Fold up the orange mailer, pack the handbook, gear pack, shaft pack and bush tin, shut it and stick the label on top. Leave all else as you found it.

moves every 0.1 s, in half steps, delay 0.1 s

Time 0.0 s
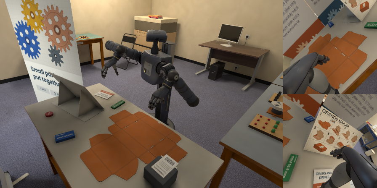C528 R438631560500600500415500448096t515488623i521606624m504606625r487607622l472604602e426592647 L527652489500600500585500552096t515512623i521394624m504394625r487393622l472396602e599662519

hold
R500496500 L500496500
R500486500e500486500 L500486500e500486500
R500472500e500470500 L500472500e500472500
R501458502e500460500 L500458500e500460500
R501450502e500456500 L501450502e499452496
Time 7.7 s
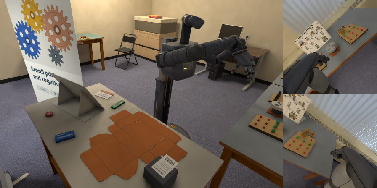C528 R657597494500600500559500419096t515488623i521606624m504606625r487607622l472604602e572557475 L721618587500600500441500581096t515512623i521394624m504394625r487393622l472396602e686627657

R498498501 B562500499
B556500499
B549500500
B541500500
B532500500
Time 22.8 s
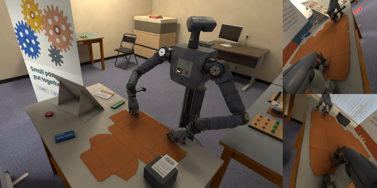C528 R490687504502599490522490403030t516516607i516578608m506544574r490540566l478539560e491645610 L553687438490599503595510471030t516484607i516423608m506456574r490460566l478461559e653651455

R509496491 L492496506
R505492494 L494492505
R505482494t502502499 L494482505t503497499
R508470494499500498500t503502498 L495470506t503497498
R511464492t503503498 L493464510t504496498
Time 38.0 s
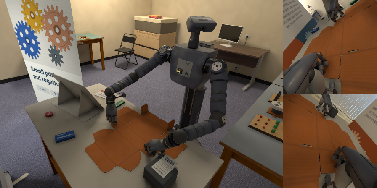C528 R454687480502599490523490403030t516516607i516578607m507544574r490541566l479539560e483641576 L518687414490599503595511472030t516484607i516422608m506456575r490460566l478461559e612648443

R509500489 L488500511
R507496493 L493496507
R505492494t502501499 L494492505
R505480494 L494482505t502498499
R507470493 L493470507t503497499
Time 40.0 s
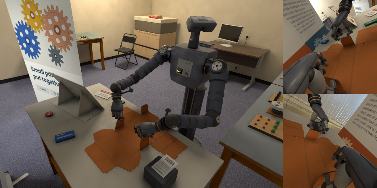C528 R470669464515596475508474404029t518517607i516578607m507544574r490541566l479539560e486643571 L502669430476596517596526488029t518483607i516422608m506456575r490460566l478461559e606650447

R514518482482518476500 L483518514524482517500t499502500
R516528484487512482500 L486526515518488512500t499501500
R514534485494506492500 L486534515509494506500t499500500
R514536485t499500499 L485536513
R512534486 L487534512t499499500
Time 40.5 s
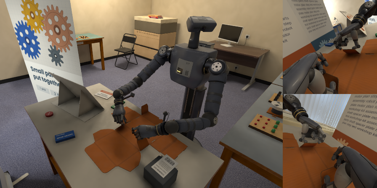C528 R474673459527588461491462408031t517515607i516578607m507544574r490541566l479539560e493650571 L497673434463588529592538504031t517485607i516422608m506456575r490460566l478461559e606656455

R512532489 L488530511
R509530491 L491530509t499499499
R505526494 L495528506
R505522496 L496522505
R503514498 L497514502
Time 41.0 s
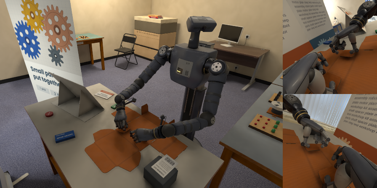C528 R477682455527588461491462408030t516516607i516578607m507544574r490541566l479539560e496652568 L494682437462588529592538505030t516484607i516422608m506456575r490460566l478461559e604658458

R500510500t499499500 L498508501
R494480505t500499500 L504478492
R485446513e475484520 L513446483
R481434521501496504500t500499500 L520436480494504499500
R481448526505492511500 L524448482488508494500
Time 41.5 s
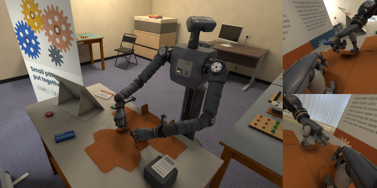C528 R475678456527588461491462408030t515516607i516578607m507544574r490541566l479539560e494651570 L495678435463588529592538505029t515483607i516422608m506456575r490460566l478461559e605657456

R482462523509490513500t501500500 L523460481486510491500t501501500
R478464521511488515500 L521464478486512491500
R476470525509488513500 L522470476487512492500
R477474526509488513500 L524474475487512492500
R477476529509488513500 L528476475486512491500
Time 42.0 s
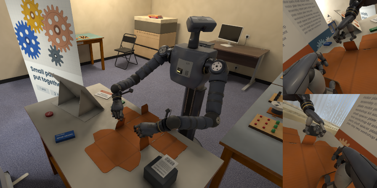C528 R469667463519593470503469405030t516516607i516578607m507544574r490541566l479539560e486644573 L502667430471593521595531492030t516484607i516422608m506456575r490460566l478461559e607651448

R477476529509488513500 L527478473486510491500
R477482526511490512500 L525484477487510489500
R477490526512490513500 L525488477489510488500
R474492539516490516500 L537490473485510486500
R471494555516490516500 L554494469481512484500
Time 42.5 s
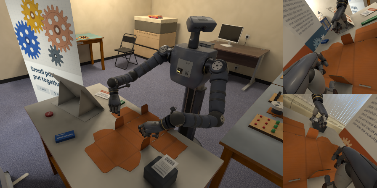C528 R463662471510598481516479404030t516516607i516578607m507544574r490541566l479539560e481637574 L509662423481598511596521479030t516484607i516422608m506456575r490460566l478461559e608645442

R477502578511492512500 L577504474487508489500
R485514595 L596514483495504494500
R490522606503498500500 L607520487
R492522609 L607522487
R493526606 L604528487e593508519
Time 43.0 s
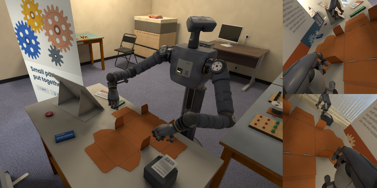C528 R457664493502599489523489403030t516516607i516578607m507544574r490541566l479539560e479635591 L531664416490599503595510472030t516484607i516422608m506456575r490460566l478461559e625643438

R492532595500500500500 L595532488
R495550565 L567550494
R497564537 L536564496
R498564514 L513564498
R500550503 L502550499500500500500
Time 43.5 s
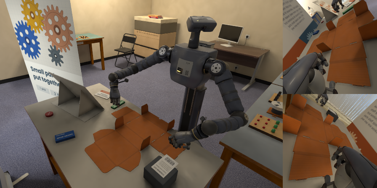C528 R456675514502599489523489403030t516516607i516578607m507544574r490541566l479539560e484636611 L552675414490599503595511472030t516484607i516422608m506456575r490460566l478461559e643645444

R502528499 L500528500
R500508500 L501508502
hold
hold
R502516499 L497516500
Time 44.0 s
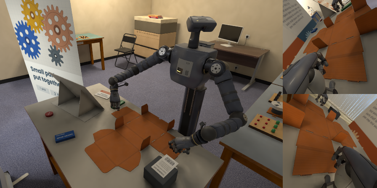C528 R456682515502599490523489403030t516516607i516578607m507544574r490541566l479539560e485638610 L552682414490599503595511472030t516484607i516422608m506456575r490460566l478461559e644647446

R502530496 L496530501
R504530495 L495530504
R504518495 L495518504
R506520495t499501500 L492510506
R509518491 L489504508
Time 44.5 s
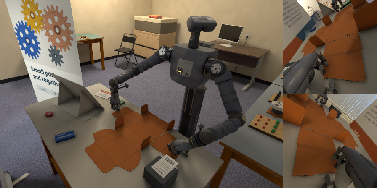C528 R456685514501600490523490403031t516515607i516578607m507544574r490541566l479539560e486640609 L552687414490599503595511472030t516484607i516422608m506456575r490460566l478461559e643649447

R510516490 L487502509
R509512491 L489500508
R507496493 L493496507
R508490494 L495492506t500499500
R505478494t502502499 L495480506t501498499
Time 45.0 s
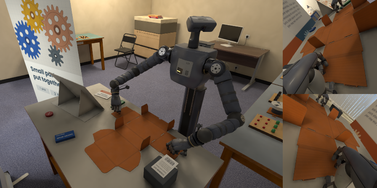C528 R458687512502600490523490403031t515515607i516578607m507544574r490541566l479539560e487641608 L550687416490600503595510472031t515485607i516422608m506456575r490460566l478461559e642649447

R507468493e490486503 L493468507
R512460489t503503498 L489460513t503497499
R517456483t504503498 L486458518t503497498
R521458478 L479458522t504496498
R527462473 L474462526t505496498
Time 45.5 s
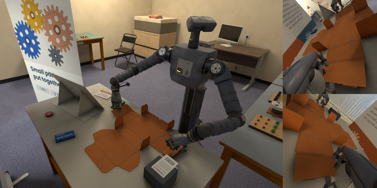C528 R459679511501599490523490403031t514515608i516578607m507544574r490541566l479539560e484638609 L548679417490599502595510472032t513486608i516422608m506456575r490460566l478461559e642648445

R532468469t505503498 L471470531t505496498
R529480472t505503498 L472480530
R510502490494494492500 L493502510509506506500t504498499
R487524517489488488500 L515524487513512511500
R473538534484486484500t503499500 L532538469514516517500t503501500
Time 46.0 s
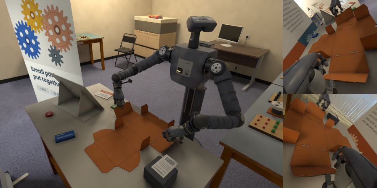C528 R464671506503599488525488404027t516519606i516578607m507544574r490541566l479539560e483637606 L544671422489599504595512470027t516481606i516422608m506456575r490460566l478461559e639647444

R473542544481484484500t502498500 L541542471516518518500t503502500
R498542558479480485500t501497500 L558544495516520518500t501502501
R524536567482480488500t498498501 L567538521513520518500t498502501
R532526538488488494500t497498500 L541524532508512511500t497502501
R529512499t497499500 L501510529504504505500
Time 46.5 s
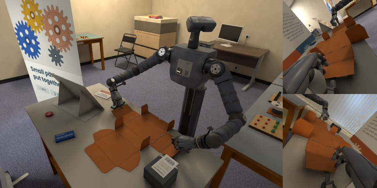C528 R462681518519595475538469413029t519517606i516578607m507544574r490541566l479539560e488641613 L556681419476595520585531458029t518483607i516422608m506456575r490460566l478461559e645649448

R521502478 L478502521
R517494476502498499500 L476494518
R516474481 L483476517500502500500
R517458486498496501500 L488460518
R516456488497498500500 L487454517501502502500
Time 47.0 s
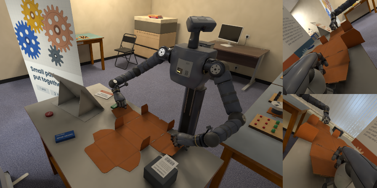C528 R468680515521594473539467414030t516517607i516578607m507544574r490541566l479539560e489642613 L554680426474594522583533456030t516484607i516422608m506456575r490460566l478461559e645651450

R515460487t500499500 L486458515502502503500
R516462484498500497500 L484462516
R518464480496500495500 L483464517504500502500t499499499
R522466479496500495500 L481466521505500504500
R522466476495500496500 L478466524504500505500
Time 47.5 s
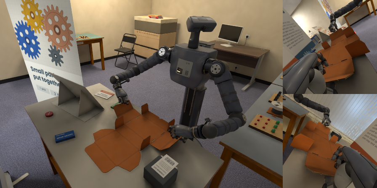C528 R472670512522593472540465415030t516516607i516578607m507544574r490541566l479539560e488640612 L550670430473593524582535455030t516484607i516422608m506456575r490460566l478461559e644650448

R522468476495500496500 L476468525504500505500
R524472475494500495500 L474472526506500505500
R526478471493500493500 L473478527507500507500t501500500
R528484470493500493500t501501500 L472484530507500507500
R527494473495500494500 L475494528506500505500
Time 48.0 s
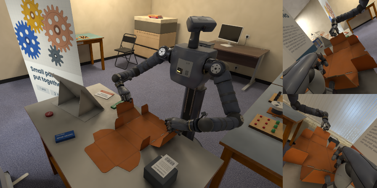C528 R479661504527590467538458418031t516515607i516578607m507544574r490541566l479539560e487642609 L543661437468590529580541457029t515484607i516422608m506456575r490460566l478461559e641651448

R522504476496500495500e502508489 L478504524505498504500
R517514483496504495500 L483514517504494502500
R511520487498510494500 L487522512506490501500
R509524489500514493500 L489524508507488500500
R507526490501514494500 L490526507507488500500
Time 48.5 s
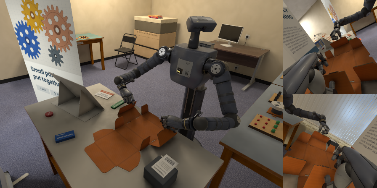C528 R484662499530588463533454418030t516516607i516578607m507544574r490541566l479539560e489644606 L538663442465588532581546463029t516484607i516422608m506456575r490460566l478461559e638654451

R504528492501512494500 L494528505506488498500t501501500
R504526495502510496500 L495526504503488498500
R502518496503508498500 L495518504502492499500
R502506499503504500500 L498506501500496497500
R493478507509502509500t500499500 L507478493491498491500
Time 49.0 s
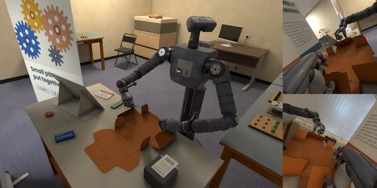C528 R485669497530587461523454414030t516517607i516578607m507544574r490541566l479539560e492647607 L536669444463587532585546473030t516484607i516422608m506456575r490460566l478461559e640657456

R483450517518502519500 L516448481482498481500
R469428529524504522500 L529428469476496478500
R461426538524506520500 L535426460479494478500
R466446522518506514500 L520448466486494483500
R476470498511504509500 L498472477490496490500t499500500
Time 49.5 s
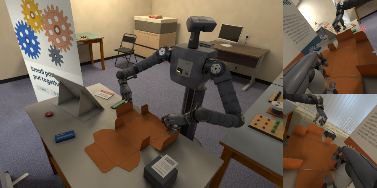C528 R479656503516596475525472407030t516516607i516578607m507544574r490541566l479539560e483636610 L542656437476596518591528470030t517484607i516422608m506456575r490460566l478461559e642648445

R476480480511504509500 L481480477490496490500
R471476474513504511500 L475476472489496488500
R475478479510504510500 L477476475490496490500
R482484486507502507500 L484482484493498493500
R491490494504502505500 L493490493495498496500
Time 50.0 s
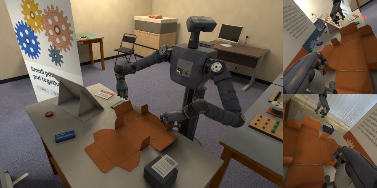C528 R472650500507599485523484404030t516516607i516578607m507544574r490541566l479539560e478631602 L539650430485599508594517472030t516484607i516422608m506456575r490460566l478461559e634641438

hold
hold
hold
Lt500500501i499499502
Lt502504508i499493510
Lt503513515i499483516
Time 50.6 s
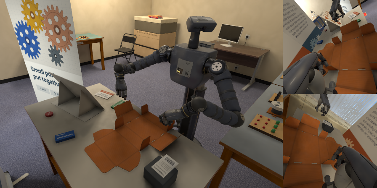C528 R470648499504599487523486404030t516516607i516578607m507544574r490541566l479539560e477630600 L537648429487599505595514472031t516484608i516422609m506456575r490460566l478461559e632640437

Lt499522515i500478513
Lt498522508
Lt499514501
Lt499506499i500495499
Lt499503499
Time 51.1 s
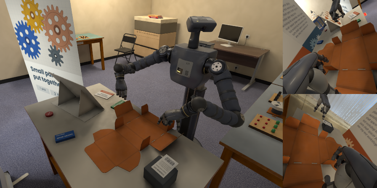C528 R470648499504599487523486404030t516516607i516578607m507544574r490541566l479539560e477630600 L537648429487599505595514472068t516510623i515398624m506456575r490460566l478461559e632640437

hold
R502500499t499497504i499503505 L501500502t500493502i500507502
R509502496503496500500t499493511i499511516 L504502512497504500500t500483502i500518502
R522506489504490502500t499485516i499519517 L511504526494508502500
R539510482505482504500t499483513i500517511 L521506549486512505500t500489500i500512500e526512516
R553512474508476504500t500486506 L529508568480518507500t500492499i500511500
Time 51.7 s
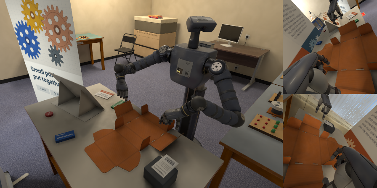C528 R472649498504599489526488404044t516508618i514591623m507544574r490541566l479539560e477631598 L538649431487599503594513469050t515498625i515410626m506456575r490460566l478461559e634641437

R562518463509474506500t501494501 L534510581477522506500t500490500i500512500
R566526455508476504500t500497500 L536510588476522505500t500489500i500512500
R566534445508478504500 L536510588476522505500t500489500i500505500
R564538439505482504500 L535512586477522506500t500501500i500503500
R561542434505486504500 L528518573482520506500t500491498i501513497m500500498r500500499l500500499
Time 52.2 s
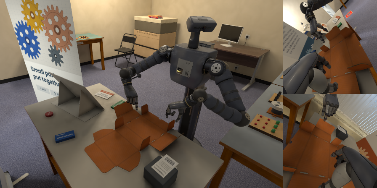C528 R488655487502600497547497412063t515494624i515600626m507544574r490541566l479539560e478634583 L547651452480597485586510450028t515483625i515425626m506456575r490460566l478461559e645643442

R559546435504488502500 L522526558485514503500t500497500i500502500m500500499r500500501l501500500
R549552445502488503500 L513536535491508501500t501490499i501509499m500500499r500500499e520516525
R537558459502490503500 L506542518496504501500t500500501i499495501m500500501r500500501
R523564474 L500536507t500501500
R511566487 L498526504
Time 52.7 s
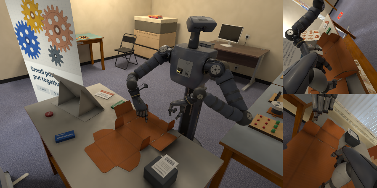C528 R502667473499600501556501417063t515494624i515600626m507544574r490541566l479539560e484638566 L552657464475594476580506440017t515476624i516433625m506457573r490460566l479461559e652646448

R503560498 L498514501
R501550502 Li500499500
R501538502
R500528500
R500520500
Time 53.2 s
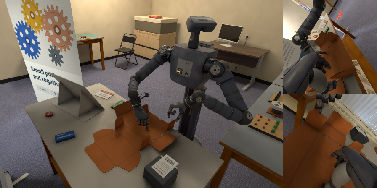C528 R504682471499600501557502418063t515494624i515600626m507544574r490541566l479539560e488644566 L552662465475594476580506440022t515479624i515428625m506457574r490460566l479461559e654647450

R498520501t500501500i500502499
R498520501t500506501i500497501m500500499r500500499l500500499
Rt501510502i501494501m500500497r500500497l500500497
Rt500510502
Rm500500497r500500497
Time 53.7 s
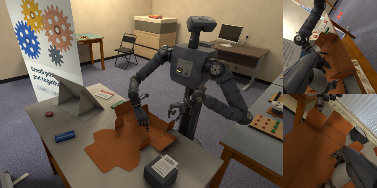C528 R504683470499600499557500418064t515493624i515599626m507544573r490541565l479539559e488644567 L552662465475594476580506440022t515478624i515427625m506457574r490460566l479461559e654647450

Rt500507501i500495501m500500497r500500497l501501498
Rt500505501i500496501m500500497l501501498
Rt500504501i500497501m500500497r500501498l500501498
Rt500503501i500498501m500500499 L496500495
Rm500500501r500500501l500500501
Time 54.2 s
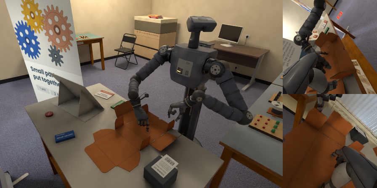C528 R504683470499600499557500418064t515493624i515600625m507544569r490541561l479540555e488644567 L552662465475594476580506440022t515478624i515427625m506457574r490460566l479461559e654647450

Ri500499500m500500502l500499502
Rt500506501i500496501 L496502498
Rt500511502i500492502m500500499r500501499l500500499
R497520502503500500500t501514502i501489502m500500497r500500497l501501498 L498512497t500495500i500504500
R497522502 L500532497
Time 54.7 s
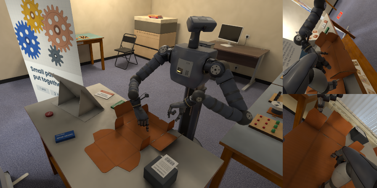C528 R504684470499600499557500418063t515493624i515598626m507544570r490541562l478540556e488644567 L552662465475594476580506440022t515478624i515427625m506457574r490460566l479461559e653647449

Ri501490502m500500497r499500497l500501498 L500544497i500504500
R498524504t500512502m500500497l500500498 L500538497t500497500i500504500
Rt500510502i500492502m500500497r500501498l500500498 L499524498t500497500i500504500
Rt500509501i500493501m500501498r500501498l500501498 Lt500497500i500504500
L496504498t500497500i500505500
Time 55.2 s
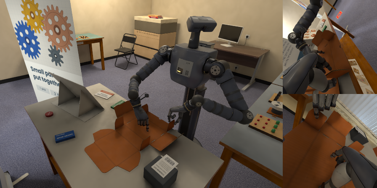C528 R504683470499600499557500418062t515494625i515598626m507544564r490541558l478541553e488644567 L552670465475594476580506440013t515473624i515433625m506457574r490460566l479461559e656648452

Rt500511502i500491502r500501499 Lt499496500i500505500
Rt500509502i500493502 L496500498i500505500
Rt500507501i500495501 L497500500t500496500i501505500
Rt500507501i501495501m500500501r500500501l501499501 Lt500496500i500505500
Rt500511502i501492502 L496502501t500496500i500505500
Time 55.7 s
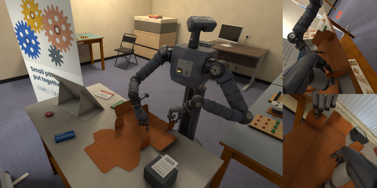C528 R504683470499600499558500418062t515494625i514597626m507545563r490542556l478542551e488644566 L552670465475594476580506440005t515468624i516440625m506457574r490460566l479461559e656648453

Rm500499500r499501500l501500500 Lt500496500i500505500
Rt500511502i501494501m500500499l500501499 Lt500496500i501505500
Ri501493501 L496502498t500496500i501505500
Rt501512502i501491502r500500499 L494502499t500496500
L491498494505500494500t501494498i501508497r500500499
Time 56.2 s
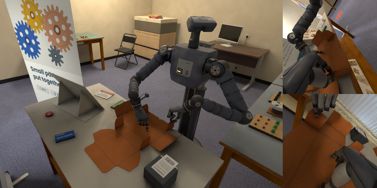C528 R504683470499600499557500418062t515494624i515596626m507545563r490543557l478542551e488644566 L551670465475594476580506440000t515463624i516446626m506457574r490460566l479461559e656648453

Rt500513502 L481492484516500484500t502485494i503515493m500500497r500500497l500500498
L471488474524500475500t503477489i504521489
L468486469529500472500t502475489i503518491m500500497r500500497l501500497
L468490469528500470500m500500497r500500497
L467492467526500471500t502478490m500500497l501499498
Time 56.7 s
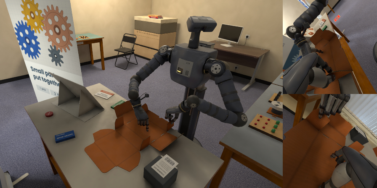C528 R504683470499600499557500418062t515494625i514596626m507545563r490543556l478542551e488644566 L548668462490599491580502440000t516462624i517450625m506456571r490460563l479461557e643648446

L465494469526500471500t503478491m500500497r500500497l500500498
L465498469527500473500
L465504466526500474500m500500497r500499497l500500498
L464510464521500478500
L464514467516500484500
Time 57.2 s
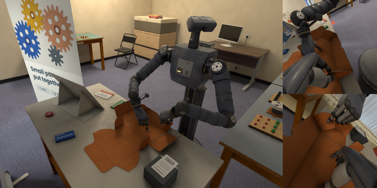C528 R504683470499600499557500418061t515495625i514597626m507545563r490543556l478542551e488644566 L542667457514598513580497440000t515461624i517450625m507456568r490460560l479461554e623646441

L465520469509500491500m500500497r500499498l500499498
Rt500511502i501492502 L468526469504500495500
L471532469502498496500
L474536474502498496500m500499499r500499499l500499499
L478536479502500496500
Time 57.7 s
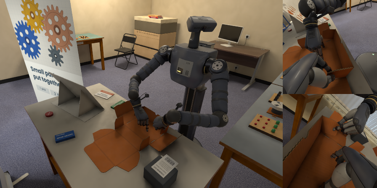C528 R504683470499600499557500418061t514495625i514597626m507545563r490543556l478542551e488644566 L533672449526594524579494439000t515462624i517450625m507456563r490459557l478459552e611644440

Rt501513502i502490502 L484530484
L491520491500500500500
hold
hold
L498506497t502488496i502510496r500499500
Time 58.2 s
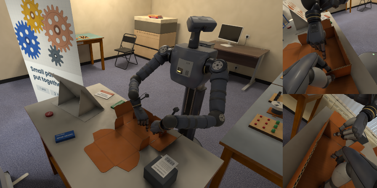C528 R504683470499600499557500418060t515495625i514596626m507545563r490543556l478542551e488644566 L531676447527593526579494439000t515462624i517450625m507455563r490458556l478458551e607644441

L498502497t500499500i500501500r500499500
L498498497t500501500i500499500r500501500
L498494497t500502500i499498500r500501500
L498484497t500503499i500497499
L498474497t500506500i499490500m500500502r500500502l500501501
L496458498t500515500i499481500m500501505r500500504l500501504
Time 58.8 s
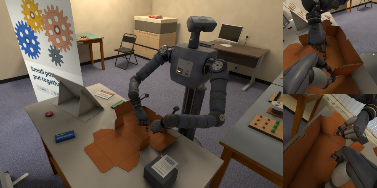C528 R504683470499600499557500418060t515495625i514596626m507545563r490543556l478542551e488644566 L531674446527593525579494439000t515465624i517448625m507455563r490458556l478458551e608643440

L494448495498500501500t500513500i499482500m500501504r500501503l500501503
L479452478495500506500i499488500m500501507r500501506l501501505
L462466461491502511500m500500506
L442482443484504516500m500500506r500500504l500500503
L429494433481504518500l500500502
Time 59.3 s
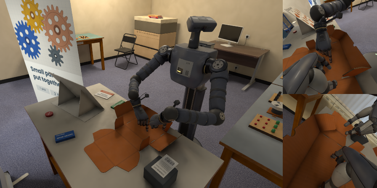C528 R504683470499600499557500418060t515495625i514596626m507545563r490543556l478542551e488644566 L528663443524594523579495439021t515479624i515428625m507457569r491460562l478460556e604638437

L426498428479504522500r500500502l500500502
L430502430479504522500
L445514444484504519500
L462530461489502513500l501501501
L480538480493500507500
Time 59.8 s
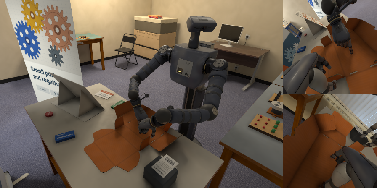C528 R504683470499600499557500418060t515495625i514596626m507545563r490543556l478542551e488644566 L509662425505600505577499436023t515479624i515427625m507457574r491459566l478460559e591630437

L491534491
hold
L497508500
hold
hold
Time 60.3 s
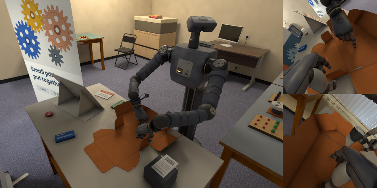C528 R504683470499600499557500418060t515495625i514596626m507545563r490543556l478542551e488644566 L506668422502600502577500436023t515479624i515427625m507457574r491460566l479461560e590631438

hold
hold
L499504498
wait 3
L497510500t500496500i500504500
L497516500
L497514500i500504500
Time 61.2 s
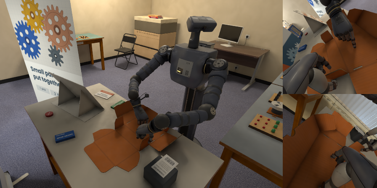C528 R504683470499600499557500418060t515495625i514595626m507545563r490543556l478542551e488644566 L506669422502600502577500436022t515479624i515428625m507457574r491460566l479461560e590631438

L499506498t500497500i500504500
Lt500497500i500504500
L497502500i500504500
L496502501t500497500i500504500
L496502501t499497500i500504500
